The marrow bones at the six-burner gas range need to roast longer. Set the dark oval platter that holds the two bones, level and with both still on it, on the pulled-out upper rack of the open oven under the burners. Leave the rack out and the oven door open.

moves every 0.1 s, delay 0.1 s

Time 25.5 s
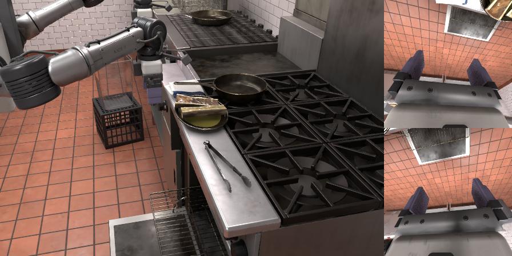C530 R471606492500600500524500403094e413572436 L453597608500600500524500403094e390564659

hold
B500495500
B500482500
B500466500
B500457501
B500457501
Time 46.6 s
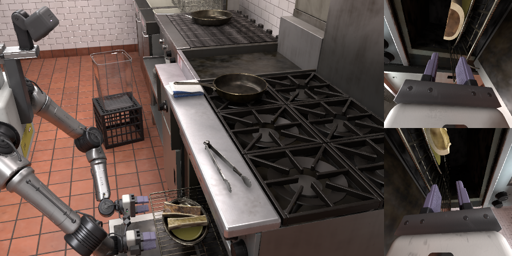C530 R461776513597506524506400501039e418708452 L448776566597506524494600499040e379719611

R483489496 L483489495
R489493498 L490494498
R496497499 L496497499
L499499500
hold
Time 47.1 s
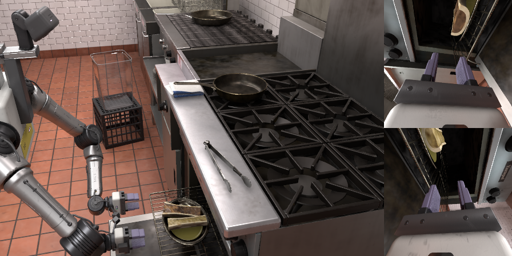C530 R453771510597506524505400501040e417706447 L440771564597505524495600499040e377718616

hold
hold
hold
L500500499
hold
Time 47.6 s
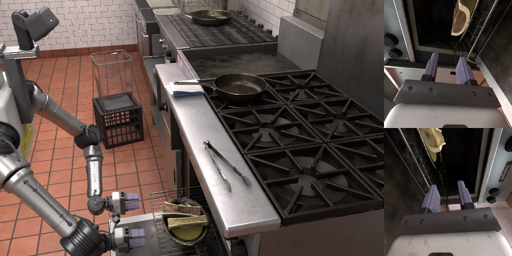C530 R453771510597505524505400501040e417706447 L440770564597505524495600499040e377718616

hold
L499501500
hold
L500500500
hold
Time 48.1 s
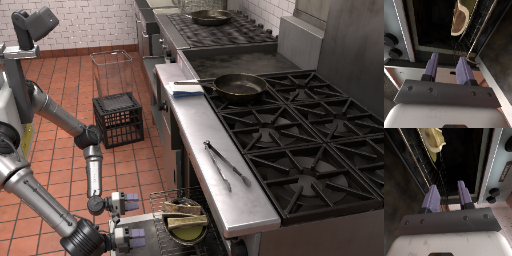C530 R453771510597505524505400501040e417706447 L439771564597505524495600499040e377719615

hold
hold
hold
hold
hold
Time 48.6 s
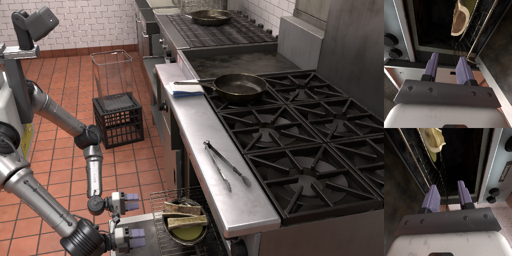C530 R453771510597505524505400501040e417706447 L439771564597505524495600499040e377719615

hold
hold
hold
hold
hold
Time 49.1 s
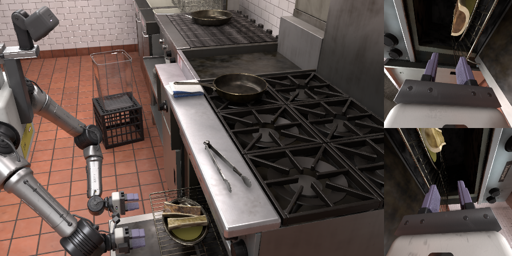C530 R453771510597505524505400501040e417706447 L439771564597505524495600499040e377719615

done
